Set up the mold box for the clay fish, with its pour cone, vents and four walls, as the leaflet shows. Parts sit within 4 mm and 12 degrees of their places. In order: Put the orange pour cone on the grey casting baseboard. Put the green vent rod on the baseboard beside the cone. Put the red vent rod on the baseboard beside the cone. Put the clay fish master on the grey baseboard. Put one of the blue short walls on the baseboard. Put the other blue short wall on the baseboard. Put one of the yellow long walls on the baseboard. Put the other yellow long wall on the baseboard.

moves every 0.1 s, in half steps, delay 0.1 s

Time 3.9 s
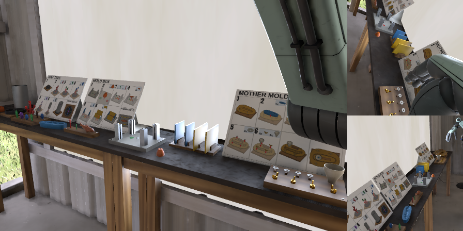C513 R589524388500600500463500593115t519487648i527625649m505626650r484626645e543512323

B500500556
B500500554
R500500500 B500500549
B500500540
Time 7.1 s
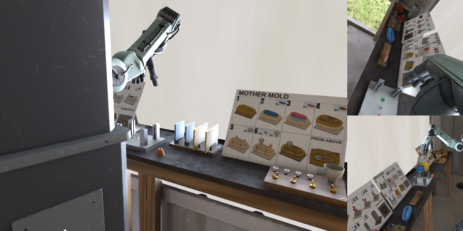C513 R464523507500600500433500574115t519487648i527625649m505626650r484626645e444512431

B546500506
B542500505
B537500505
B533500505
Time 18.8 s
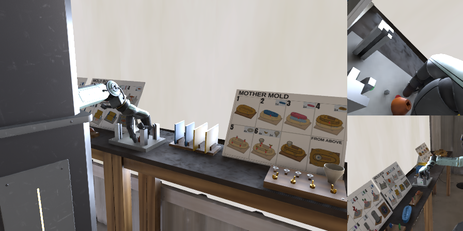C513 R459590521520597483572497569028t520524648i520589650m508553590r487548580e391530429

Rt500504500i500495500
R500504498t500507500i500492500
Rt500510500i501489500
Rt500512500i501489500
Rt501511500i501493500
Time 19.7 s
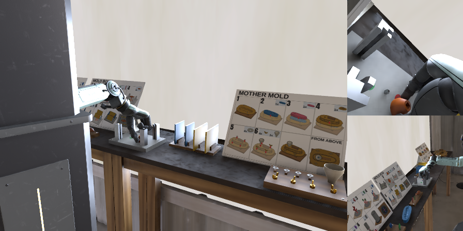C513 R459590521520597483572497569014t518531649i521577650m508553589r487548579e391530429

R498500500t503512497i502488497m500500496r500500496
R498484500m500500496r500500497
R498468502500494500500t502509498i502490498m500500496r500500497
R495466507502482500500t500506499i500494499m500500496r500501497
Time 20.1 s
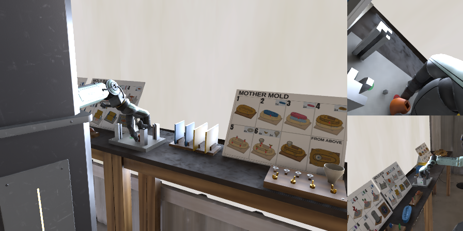C513 R459588521520596483572497570013t520532648i521576650m508552583r487548574e391530428

R489474512502470500500t500505499i500495499m500500496r500501497
R484478517500456500500t500506499i500494498m500501498r500501498
R484480519500448500500t500508499i501492498m500501499r500501498
R484484519500448500500t501509499m500501498
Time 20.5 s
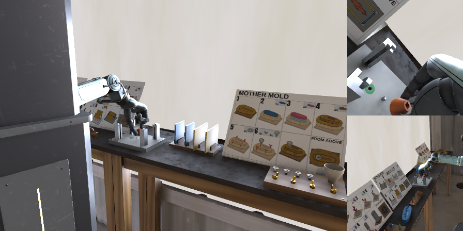C513 R456582524524596490550497586014t519531649i521576650m508553579r487550571e391530426

R484486517500452500500t501510498i501491498r500501498
R489502512502466500500t501511497i502489497m500501497r500501498
R495518507502480502500
R495518503500490502500r500501499
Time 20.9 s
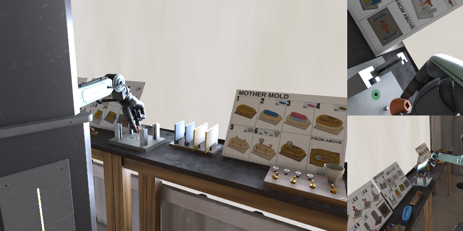C513 R454581528526596498522496598014t519532649i521576650m508554577r486551568e392530425

Rt501508499i501492498
Rt500505499i500495499m500499501
Rm500499502r500499502
R500502500m500499503r500499503
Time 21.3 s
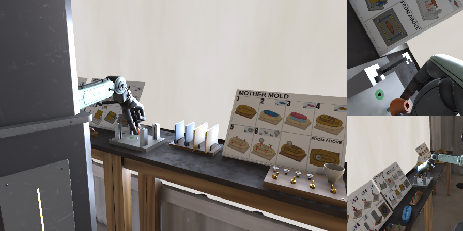C513 R453583528526597498519497598015t519531649i521577651m508554577r486552568e392530425

R502510502502500498500m500500503r500499503
R502520502503500496500
R500522502
R500520502
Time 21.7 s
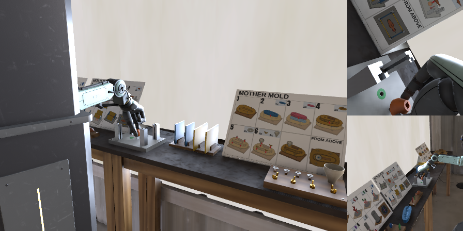C513 R453586528527596499519495598014t519532649i520577651m509553580r487551571e392530425

R500518500
R500516500
R500510500
hold
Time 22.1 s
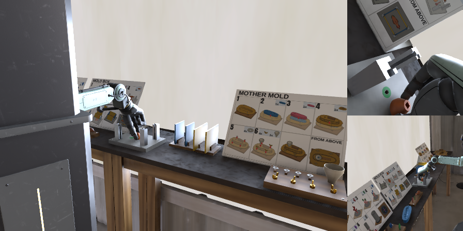C513 R454589529527596499519495598014t519532649i520577651m509553580r487551571e392530425

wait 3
Rt501503499i501496499
Rt500501500i500499500
Rt500499500i500501500
hold
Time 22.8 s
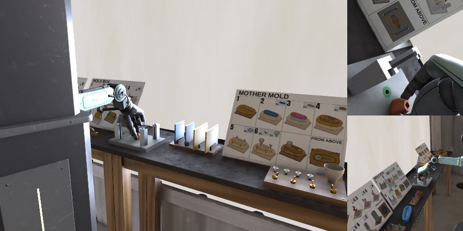C513 R454589529527596499519495598015t519531648i521577651m509553580r487550571e392530425

Rt500499500i500501500
Rt500499500i500501500
Rt500495500i499504500
Rt501492500i499509499m500500502r500499504
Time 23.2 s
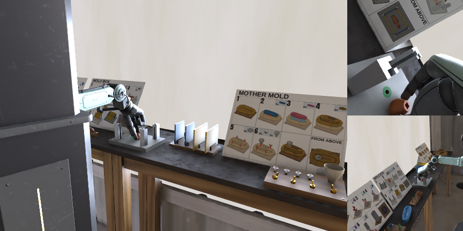C513 R454589529527596499519495598017t519530649i521579651m509553580r487551571e392530425

R499490496i499509499m499501504r500499506
R499476496t501497500m499502505r500499506
R498458498t500501500i500502500m500500503r500499504
R494444501m500500503r500499503
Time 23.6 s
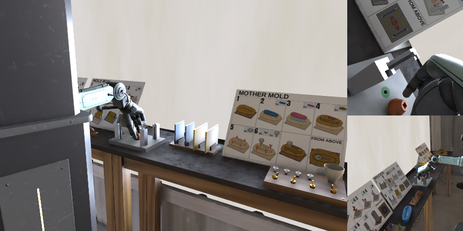C513 R453587528528596500519495598029t519523649i520588650m508554584r487549577e391531424

R473428511500498498500i500499500
R451424521m500500502
R424448534500496498500m500500502
R402478544502494498500
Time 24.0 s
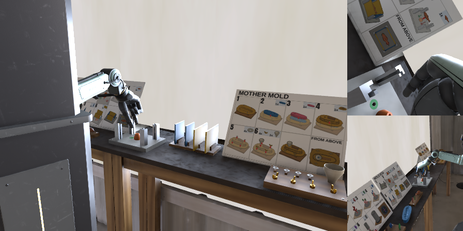C513 R448572530528596500518494598028t519524649i520588650m508554586r487548579e390531425

R393498546502494498500m500499502
R393504546503494496500
R391506546503494496500
R391508546502494498500m500499501
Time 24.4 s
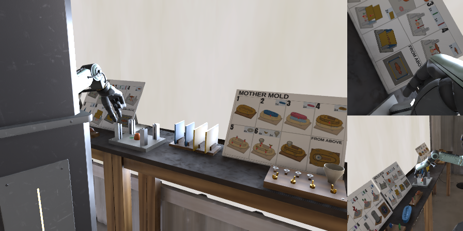C513 R425570540531595503514492599027t519524649i520588650m508553589r487548580e386531426

R393508546502494498500
R393510546502494498500
R393508546504494499500
R393508544502492498500
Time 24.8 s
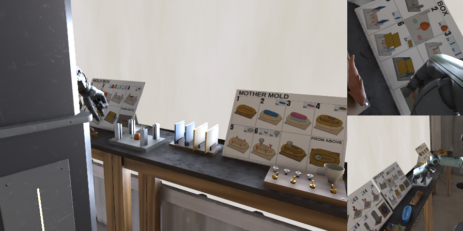C513 R401572551533594506510491599027t519524649i520588650m508552590r487548580e382530432

R393508544502492498500
R395508545504494499500
R411514540
R429522529502496500500
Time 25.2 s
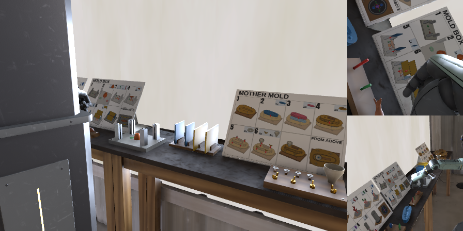C513 R378574561535593509505488599027t519524649i520588650m508552590r487548580e376527441

R456532518
R480536508
R496524501
hold
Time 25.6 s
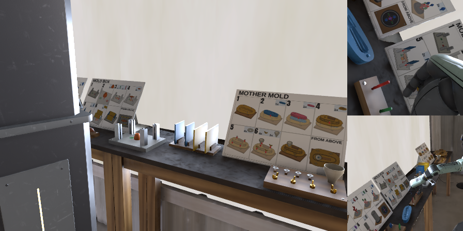C513 R367580566535593510503488599027t519524649i520588650m508552590r487548580e372524447

R500500500500498500500
R500500500
hold
hold
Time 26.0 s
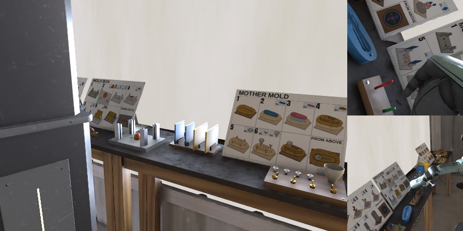C513 R367581566535593511502488599027t519524649i520588650m508552590r487548580e372524447

hold
R502516500t500503500i500497500
R502532500t500507500i500493500
R500530500t500510500i501490500
R500520500t500510500i501489500
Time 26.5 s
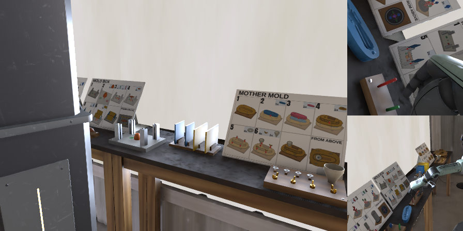C513 R367585566535593511502488599022t519527649i520585650m508552590r487548580e372524447

R500510500t500503499i500496499m500500499
Rt500499500i500499500m500501500
Rt500501500i500498500
hold
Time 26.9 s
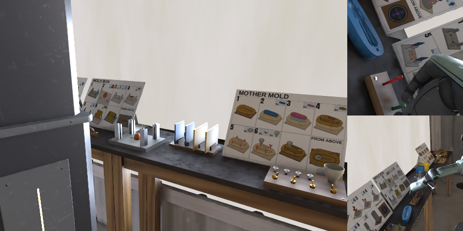C513 R367587566535593511502488599011t519534648i521577650m508552589r487548580e372524447

Rt500501500i500499500
R498500500500500502500t500504499i500496499m500500499r500500499
Rt500501500i500499500m500499500r500500501
Rt500504500i501496500r500500501
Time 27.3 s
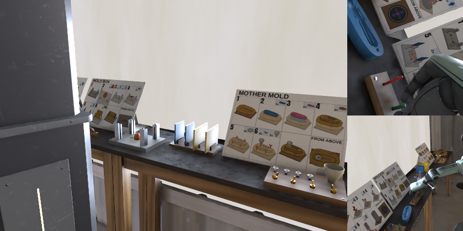C513 R367587566534593511502488599008t520536648i521575650m508553589r487548579e372524447

Ri500497501m500500501
Rt500503500i500496500
Rt500503500i501495500
Rt500503500i501495500
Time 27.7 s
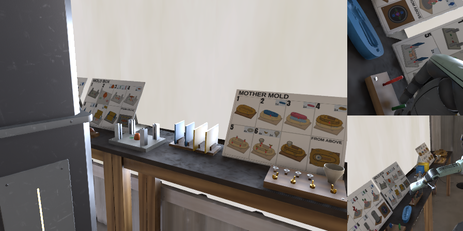C513 R367587566534593511502488599002t520540648i521570650m508552590r487548580e372524447

Rt500503500i501495500
R500496500t499503500i500495500
R500482500t499504500
R502462498t500502499i500497498m500500499r500500499
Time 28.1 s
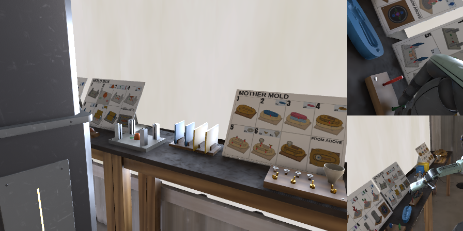C513 R367587566534593511502488599000t520543649i522565651m508552590r487548580e372524447

R507442495t501505498i501493497m500500497r500500497
R522430490t502508497i502491496m500499496r500500496
R551432479t502509497m500500496r500500496
R580446467m500500496r500500496
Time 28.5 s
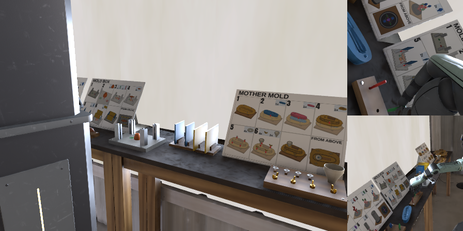C513 R369575565534593511502487599000t519543648i522564650m508552587r487548578e373525445

R600472458m500500496r500500497
R609496454t501508498m500500496r500500497
R609506454m500500496r500501497
R608506456
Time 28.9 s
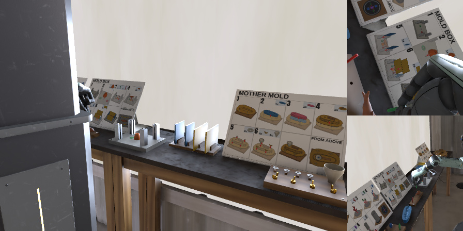C513 R389568557533594511502488599000t520544648i523564650m508552582r487548573e380529435

R608506456m500500496r500501497
R607506454
R609504454m500501497r500501497
R607504454
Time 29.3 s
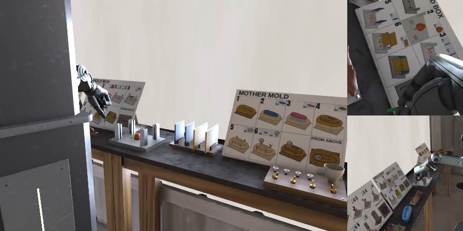C513 R413569547533594511502488599000t520544648i523564650m508553577r487550570e385531426

R605504455
R598512458m500501499r500501499
R584526466
R562540473
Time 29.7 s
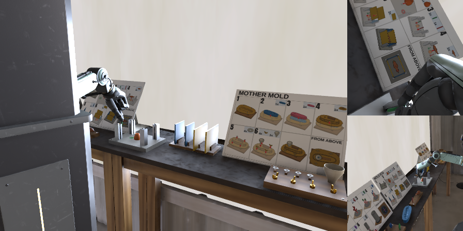C513 R436571537533594511502488599000t520544648i523564650m508554576r487551568e387531422

R535546487
R513540494
R502520498
hold
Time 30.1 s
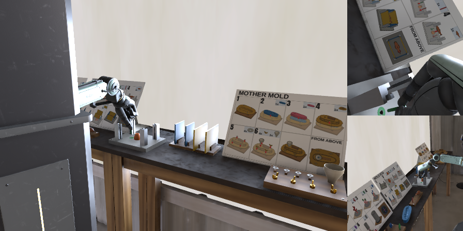C513 R446580533534594511502488599000t520544648i523564650m508554575r487551567e389531421

R500500500
R500500500
R500504502
R499512504500500498500
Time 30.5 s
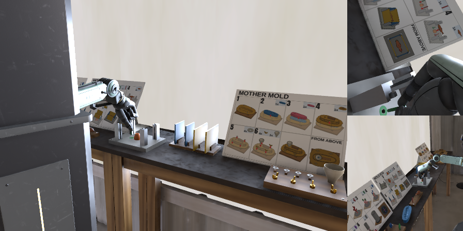C513 R446581533534593511502488599000t520544648i523564650m508554575r487551567e389531421

R499520504499500496500t503509497
R498520502
R500518502
R500518500
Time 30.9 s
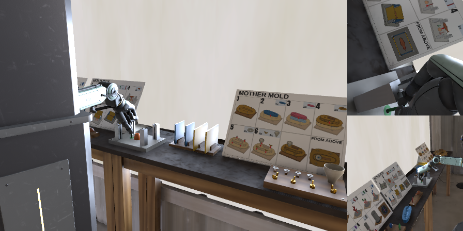C513 R446585533536593510502488599000t520544648i523564650m508554575r487551567e389531421

R500514500
hold
hold
R500500500
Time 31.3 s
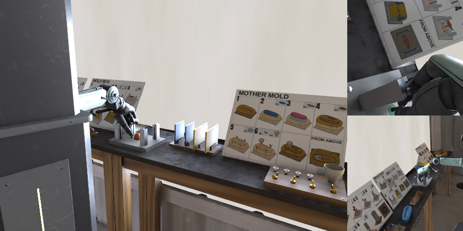C513 R446587534536593510502488599000t520544648i523564650m508554575r487551567e389531422

hold
Rt501505498i501495498
Rt500501500i500499500
Rt500499500i500501500
hold
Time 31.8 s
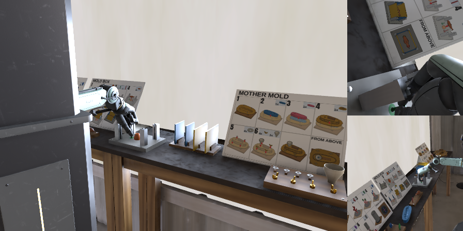C513 R446587534536593510502488599000t520544648i523565650m508554575r487551567e389531422

Rt500499500i500501500
Ri500501500
Rt500496500i499504500
Rt500493500i499509500m500499505r500498505
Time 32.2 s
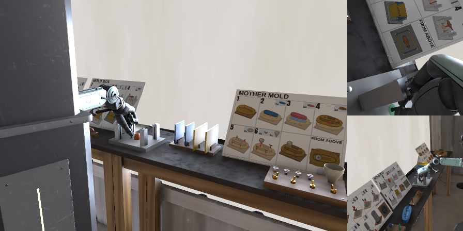C513 R446587534536593510502488599000t520542648i523566650m508554575r487551567e389531422

R500496500r500497507
R498486498i499506500m500499509r500498509
R499470496t500499501i499503500m500500505r500499507
R498454498m500502505r500500505
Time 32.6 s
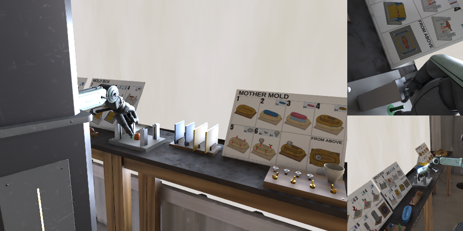C513 R446586533536593510502488599009t520536648i522575650m508553581r487548574e389531421

R489442504500502500500m500500503
R464436517500506500500m500500503
R437442528500510500500r500500501
R415466538500514500500m500500502
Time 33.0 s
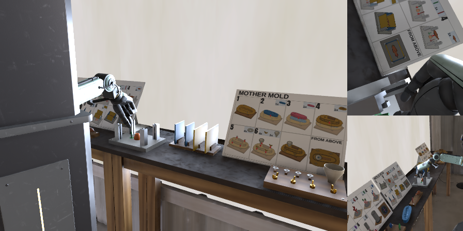C513 R442574535536593510504488599010t520535649i521576650m508553587r487548579e388531421

R399492545500518500500
R393504548500518502500
R393506548500518502500m500499501
R392504550500518500500
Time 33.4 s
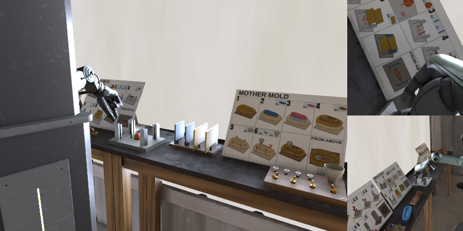C513 R421570544537593505517488598010t520535649i521576650m508553589r487548580e385531426

R392504550500516500500
R393506548502516502500
R393506548502518502500
R391504548500518502500
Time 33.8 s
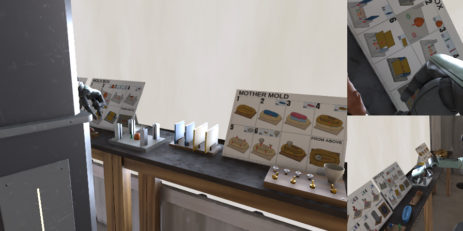C513 R397571555537593500530488595010t520535649i521576650m508552589r487548580e379528439

R393504548500516502500
R399504545500516502500
R406504543500516502500
R415504538502514502500
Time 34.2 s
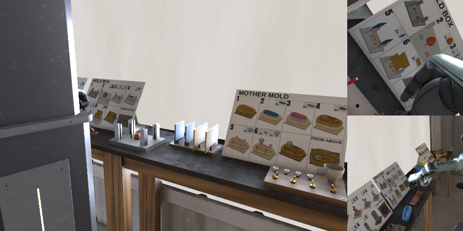C513 R374572565537593495543488590010t520535649i521576650m508552589r487548580e368520456

R424504534502512502500
R447514522500508500500
R471524513500504500500
R489520504
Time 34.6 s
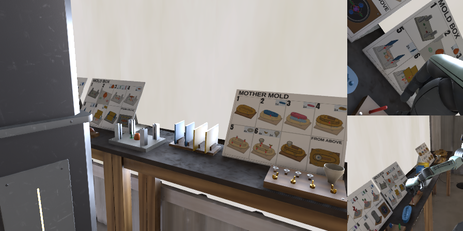C513 R358574572536593492551487585010t520536649i521576650m508552589r487548580e357508470

hold
hold
R500516500t500502500i500499500
R500532502500498502500t500505499i500497499r500500499
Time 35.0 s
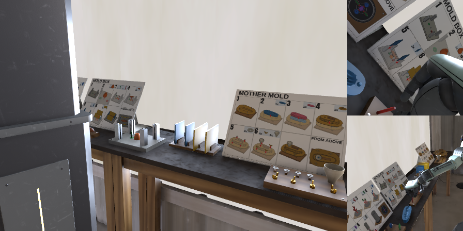C513 R356577573536593492552487585010t520535649i521576650m508552589r487548580e355506472

R500530502t500502500i500499500r500500501
R500520500r500500501
R500510500r500500501
hold
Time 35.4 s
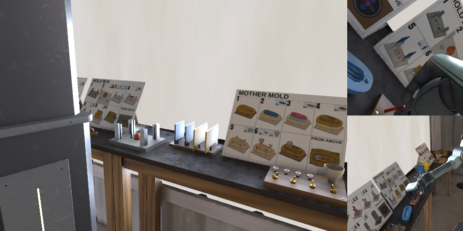C513 R356583573535593492551488585006t520538649i521575650m508552589r487548580e355504474

Rr500500499
hold
Rt500503500i500498500
Rt499506500i500495500
R500500498
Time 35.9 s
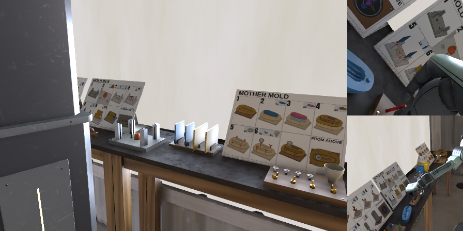C513 R356583573535593492551488585006t520538649i521575650m508552589r487548580e355504474

Rt500506500i501495500
Rt500506500i500495500
Rt500506500i500495500
Rt500502500i500498500
